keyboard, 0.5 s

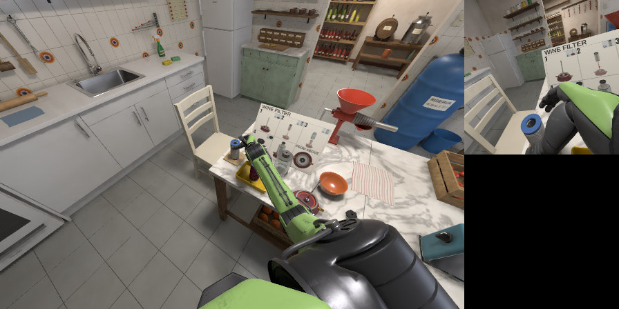R 39 587 621, -59 65 48, 63 0 78, 74, tips 15 3 125, 24 91 125, 6 91 125, -10 40 66. Base. Camera 1566, 0 74 68, 100 0 0

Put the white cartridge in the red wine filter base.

> d30 f10 w15 e3
